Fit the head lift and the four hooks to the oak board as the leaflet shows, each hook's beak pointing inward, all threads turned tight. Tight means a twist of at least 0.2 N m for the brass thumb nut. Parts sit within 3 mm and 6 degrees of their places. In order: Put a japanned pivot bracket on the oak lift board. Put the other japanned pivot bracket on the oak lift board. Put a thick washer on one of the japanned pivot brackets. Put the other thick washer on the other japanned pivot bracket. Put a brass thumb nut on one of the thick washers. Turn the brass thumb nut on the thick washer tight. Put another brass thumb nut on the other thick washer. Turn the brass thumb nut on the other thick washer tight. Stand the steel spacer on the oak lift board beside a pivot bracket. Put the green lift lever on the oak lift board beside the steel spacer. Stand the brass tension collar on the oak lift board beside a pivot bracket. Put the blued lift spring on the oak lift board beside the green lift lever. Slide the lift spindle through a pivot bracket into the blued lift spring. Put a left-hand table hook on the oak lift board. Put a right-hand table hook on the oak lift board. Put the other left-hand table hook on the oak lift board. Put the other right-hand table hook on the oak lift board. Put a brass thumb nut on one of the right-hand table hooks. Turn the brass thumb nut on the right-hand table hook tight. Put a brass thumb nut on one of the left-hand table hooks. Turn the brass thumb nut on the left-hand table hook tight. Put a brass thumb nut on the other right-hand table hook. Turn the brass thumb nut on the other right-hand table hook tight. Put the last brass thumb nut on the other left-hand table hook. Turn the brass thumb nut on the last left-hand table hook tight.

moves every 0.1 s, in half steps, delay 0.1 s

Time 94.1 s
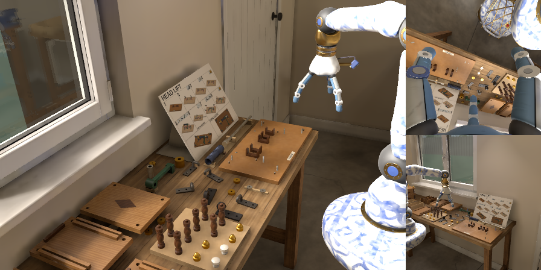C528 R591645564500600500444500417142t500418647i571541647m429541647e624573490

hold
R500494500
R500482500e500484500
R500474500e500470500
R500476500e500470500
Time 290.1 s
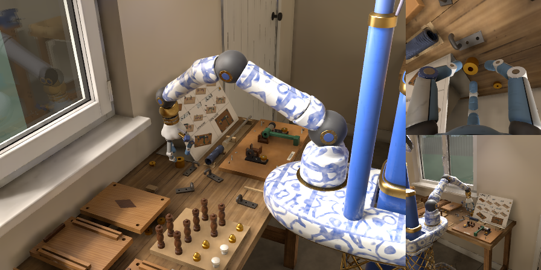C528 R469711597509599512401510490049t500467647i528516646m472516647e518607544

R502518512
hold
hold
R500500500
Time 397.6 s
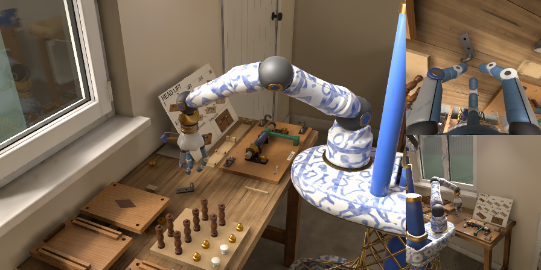C528 R483706561501600500567500574026t500479647i518510646m482510646e546608525

R497522497501510502500
R500510500
hold
R500500500
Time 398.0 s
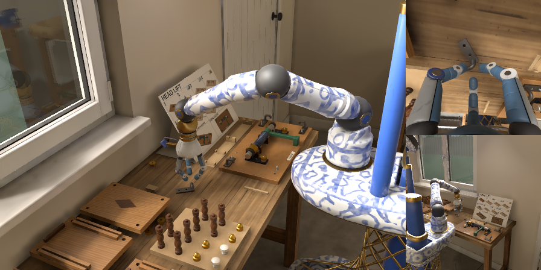C528 R481711560500600500576500565026t500479647i518510646m482510646e545612524

hold
hold
R503504500
R503510500500502500500
R501520502
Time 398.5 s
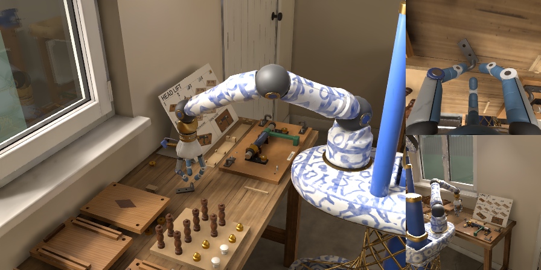C528 R482712560500600500576500565026t500479647i518510646m482510646e545612524

R501530502
R501534502
R501534502
R500526500
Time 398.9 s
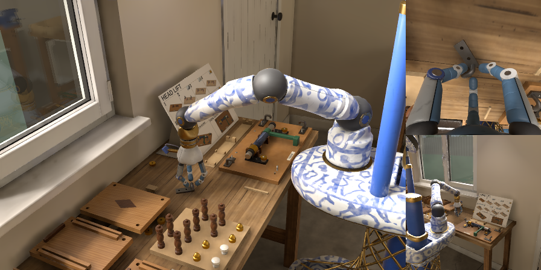C528 R482719560500600500577500564026t500479647i518510646m482510646e543615524

R500516500
hold
hold
Rt500503500i498499500m502499500
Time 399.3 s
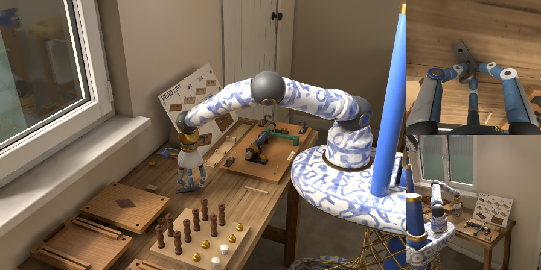C528 R482722560500600500577500564026t500479647i518510646m482510646e542617524

R500500500t500505500i496498500m504498500
Rt500505500i496498500
Rt500505500i496498500m504498500
Rt500505500i496498500m504498500
Rt500505500i496498500m504498500
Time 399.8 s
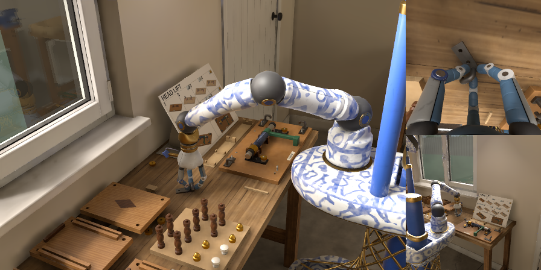C528 R482722560500600500577500564017t500484647i514508647m485509646e542617524

Rt500505500i496497500m504498500
Rt500505500i496497500m504498500
Rt500500499i500499500m502499500
Rt500510494i488493492m511493493
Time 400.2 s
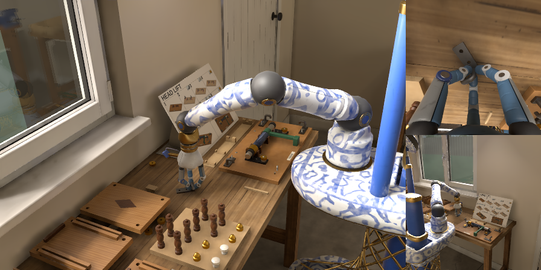C528 R482722560500600500577500564008t500489647i510506647m489507647e542617524

Rt500519489i477487483m522487484
Rt500525483i470483474m529483475
Rt500524484i471483476
hold
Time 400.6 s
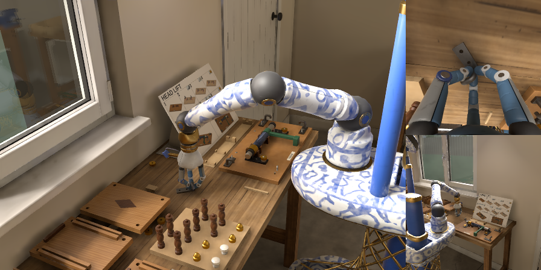C528 R482722560500600500577500564004t500491646i509505646m491506646e542617524

Rt500523485m528484477
hold
hold
R502492499
R502482499
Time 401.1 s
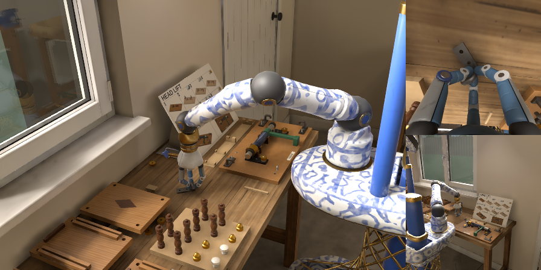C528 R482722560500600500577500564004t500491646i509505646m491506646e542617524

R500474500
R500470500
R500472500
R501480502
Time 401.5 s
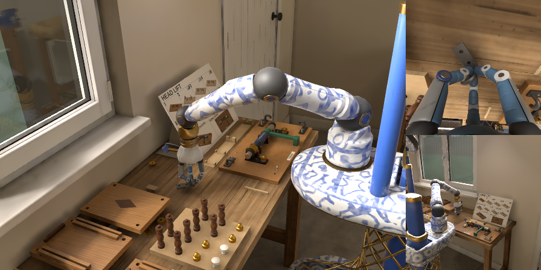C528 R482717560500600500577500564004t500491646i509505646m491506646e543614524

R500490500
R500496500
hold
hold
B496499500
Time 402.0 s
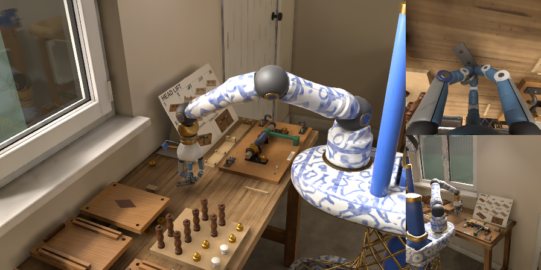C528 R482714560500600500577500564004t500491646i509505646m491506646e544613524

B484496500
B469493500
B458491499
B457491499
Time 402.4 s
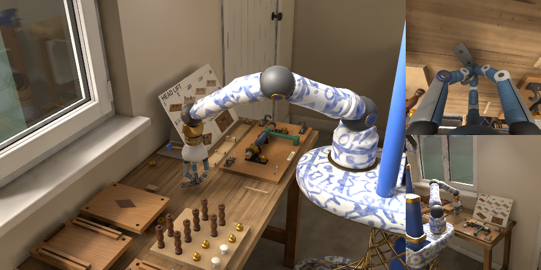C528 R489715559500600500577500564004t500491646i509505646m491506646e551613522

B464492500
B478495500
hold
hold
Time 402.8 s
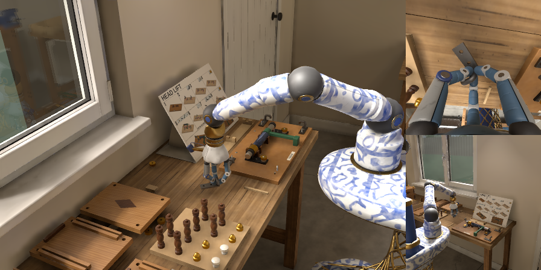C528 R505714555500600500577500564004t500491646i509505646m491506646e566613518

hold
hold
hold
hold
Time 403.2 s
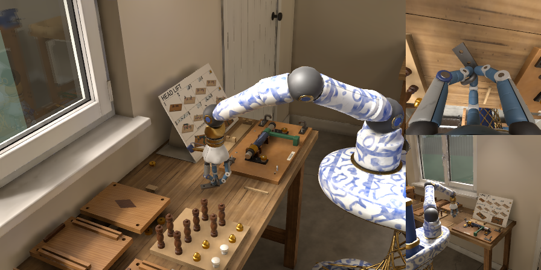C528 R504714555500600500577500564004t500491646i509505646m491506646e566613518

R504498502500490500500
R511496504500476500500
R521496506500454500500
R528494508500436500500
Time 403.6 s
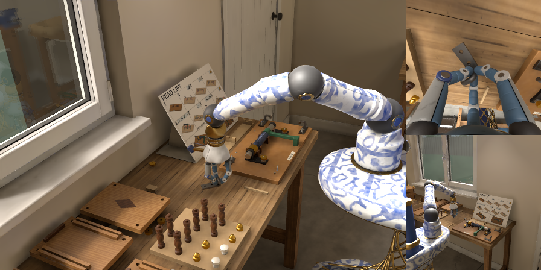C528 R505714555500600500573500568004t500491646i509505646m491506646e566611519

R533492511500422500500
R537492513500414500500
R537492513500410500500t500522486i471484476m528483476
R539490512500408500500
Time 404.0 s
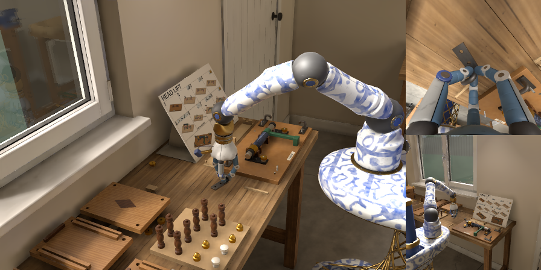C528 R512713557500600500522500598004t500491646i509505646m491506646e570603524

R539490512500410500500e522466526
R539492512502410499500e520470527
R537492513502408499500e521468534
R537492513500410500500e522470536
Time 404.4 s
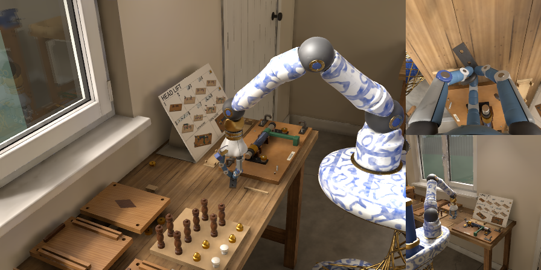C528 R520711560499600500462499592004t500491646i509505646m491505646e575595531

R537492513500410500500
R537492513502410499500
R539492512500410497500
R539492512499410498500
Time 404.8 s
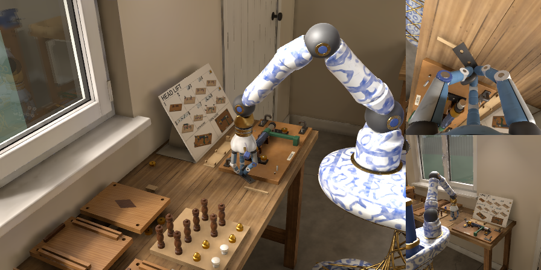C528 R529710563499600501408499538004t500491646i509505646m491505646e581588539

R537492513500410500500
R537492513502410499500
R537490513502410499500
R539492512500408500500
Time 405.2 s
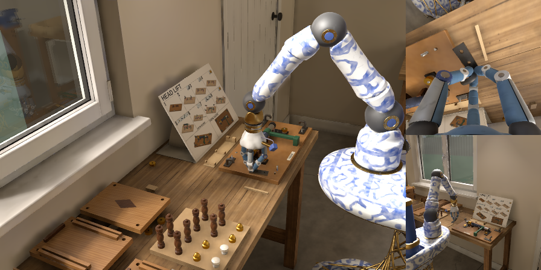C528 R537708565500600500404500470004t500491646i509505646m491505646e587583547

R539492512500410500500
R537492513500410497500
R537494513502410499500
R536496512502416499500
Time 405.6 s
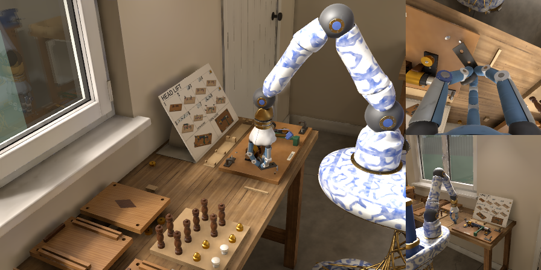C528 R546706568500600500446500416004t500491646i509505646m491505646e594579554

R531502508500430500500
R522510508499446498500e505500509
R512512505502468499500e495502504
R506512500502486499500e494504505
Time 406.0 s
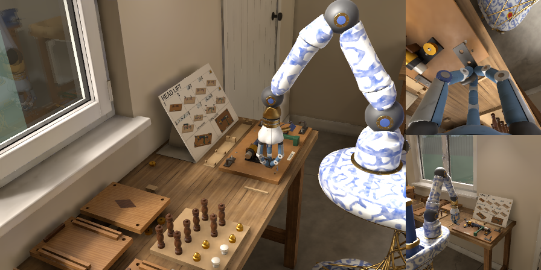C528 R552707570500600500497500400004t500491646i509505646m491505646e598578557

R503506500500496500500e495502504
Re499500498
hold
R500500500
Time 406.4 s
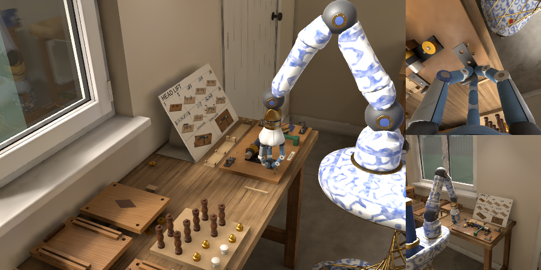C528 R553709571500600500504500400004t500491646i509505646m491505646e597578558

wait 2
R503500500
R504502499
R506502498
R507504496502498499500
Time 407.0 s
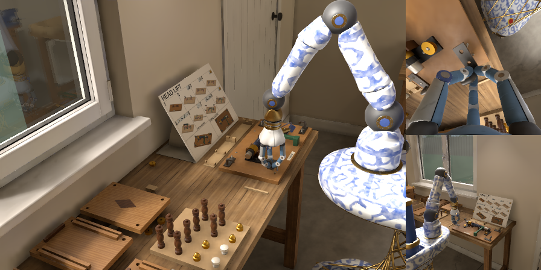C528 R554709570500600500503500400004t500491646i509505646m491505646e597578558

R507506496
R506508495502500499500
R503508497m529484475
R502510499
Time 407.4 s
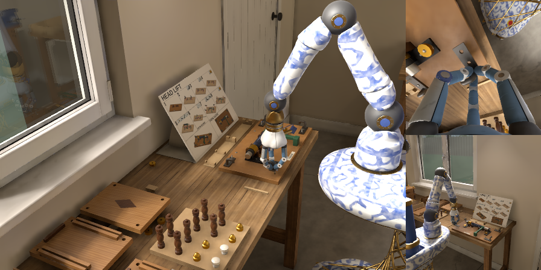C528 R555711570501600501504501400004t500491646i509505646m491505646e596578557

R503510500
R502510499
R500510500
R500510500
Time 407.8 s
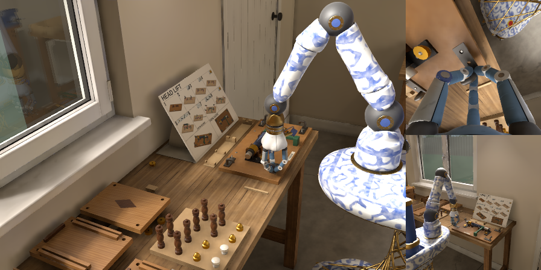C528 R556713569501600501504501400004t500491646i509505646m491506645e594579558

R501510502
R501510502
R500510500
R500510500
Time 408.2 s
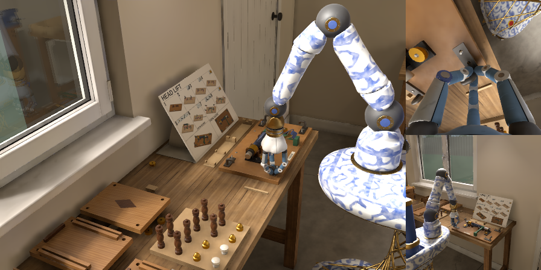C528 R556716570501600501504501400004t500491646i509505646m491506645e592581559

R500508500
R500504500
hold
hold
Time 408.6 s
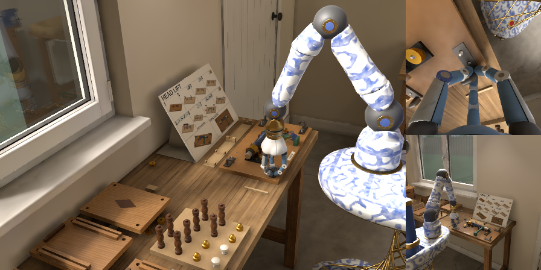C528 R556717570501600501504501400004t500491646i509505646m491506645e591582559

Rt500513492i481490487m519489487
Rt500502499i496498498m504498498
Rt500499500i501500500m499500500
Rt500499500i501501500m499501500
Rt500499500i501501500m499501500
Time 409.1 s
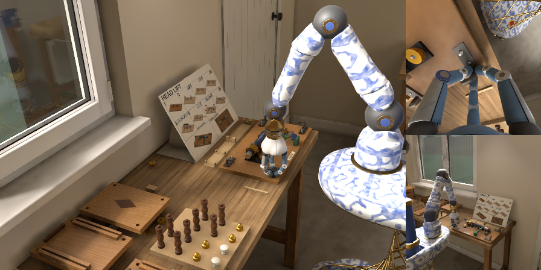C528 R556717570501600501504501400008t500489646i510506646m489507646e591582559

Rt500498499i502501499m499501499
Rt500492500i506503500m494503500
Rt500492500i506503500m494503500
hold
Rm498501501
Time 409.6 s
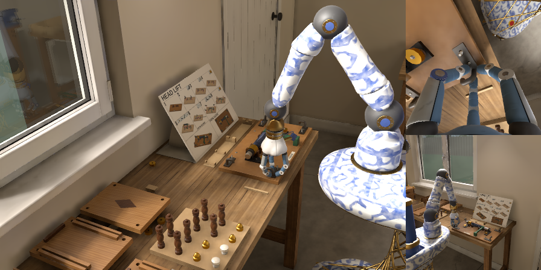C528 R556717570501600501504501400017t500484646i514508646m486509646e591582559

hold
Ri500500501
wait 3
R500492500
R500478500
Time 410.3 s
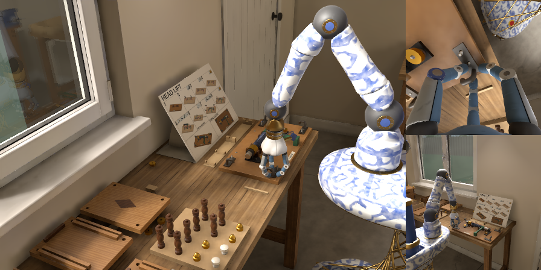C528 R556717570501600501504501400024t500480646i517510647m483510647e591582559

R501454502
R501434502t500497501i503502500m498501500
R500420500t500491501i508504500m493504500
R500414500t500486501i512507500m488507500
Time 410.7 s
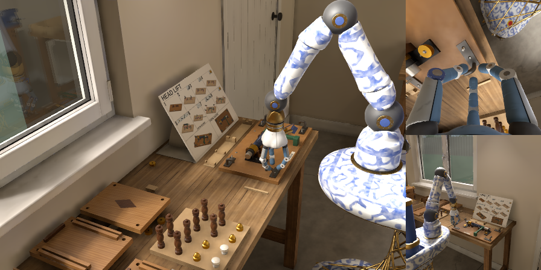C528 R556708570501600501504501400025t500480646i517510647m482510647e599577557

R500432500t500488500i511506500m489506500
R500456500
R500478500
hold
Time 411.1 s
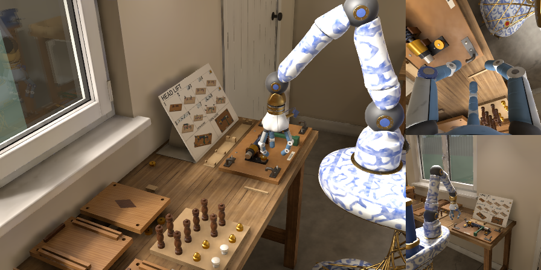C528 R556693570500600501504501400052t500465647i529517647m471517647e610572554

hold
hold
hold
hold
B502506500
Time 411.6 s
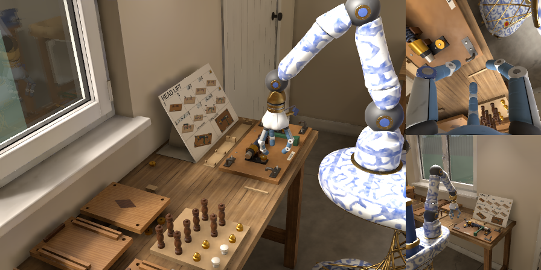C528 R556693570501600501504501400054t500465647i531517647m470517647e611572553

B507517500
B511528500
B515538499
B518546499
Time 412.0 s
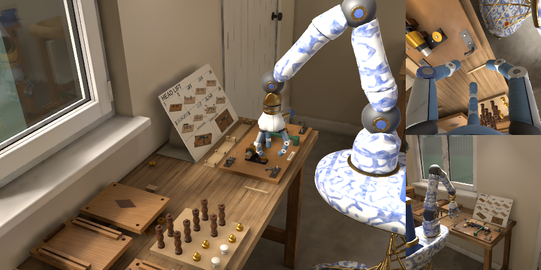C528 R550693565501600501504501400054t500465647i531517647m470517647e605572549

B520553500
B522557500
B523559499
B523558499
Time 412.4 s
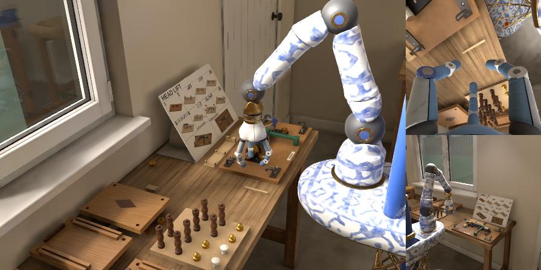C528 R532693549501600501504501400054t500465647i531517647m470517647e587572533

B521555499
B519549500
B516542500
B513533500
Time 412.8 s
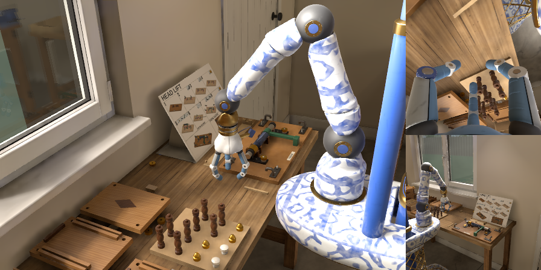C528 R512693532501600501504501400054t500465647i531517647m470517647e567572516

B509522499
B504511499
hold
hold
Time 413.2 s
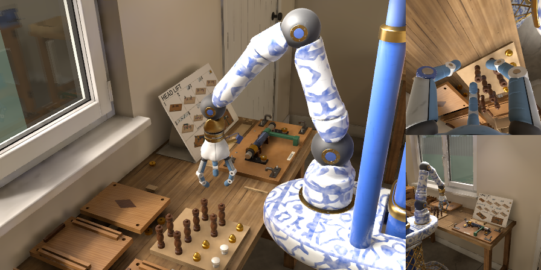C528 R504693525501600501504501400054t500465647i531517647m470518647e559572509

hold
hold
hold
R485500497501502502500
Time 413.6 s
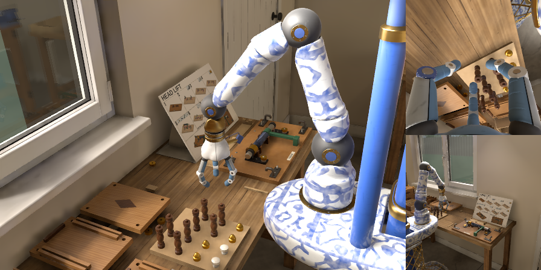C528 R504693525501600501504501400054t500465647i531517647m470518647e559572509

R464502494502504506500
R436506489503506510500
R412508486506508513500
R391510483509510516500
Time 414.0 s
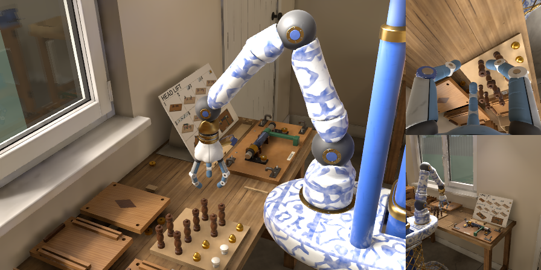C528 R496693524497600503501503400054t500465647i531517647m470517647e554573509

R380510479508510519500
R376510477507510520500
R374510478505512522500
R374510481505512522500
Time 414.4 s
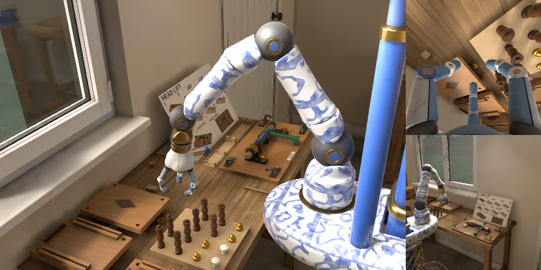C528 R470696519485598509492508401054t500465647i531517647m470517647e540580507

R374510478507512523500
R374510478507512523500
R375510480507510523500
R377512481505510522500e439566460
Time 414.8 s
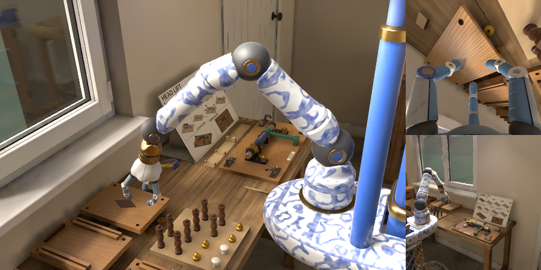C528 R442698515472595515482510402054t500465647i531517647m470517647e526591501

R385516482505510522500
R408520484506508519500
R433524489503506513500
R462522495502502509500
